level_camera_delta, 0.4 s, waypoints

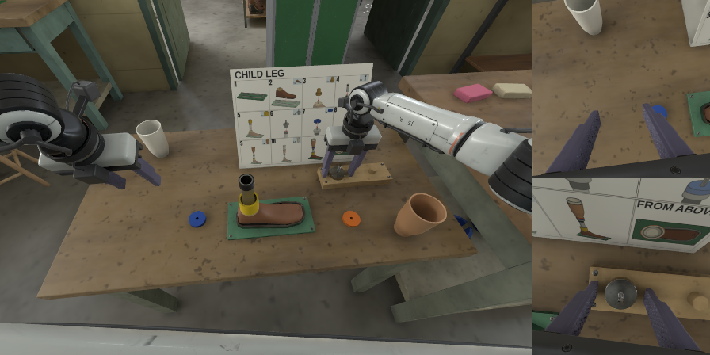R 224 539 433, 0 100 0, 100 0 5, 72. L -287 398 294, -4 95 32, 99 0 12, 66. Base. Head 2 53. Camera 577, 0 79 61, 100 0 0

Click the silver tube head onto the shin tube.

R500500500500500501452 L500500500 B500500500 E500500
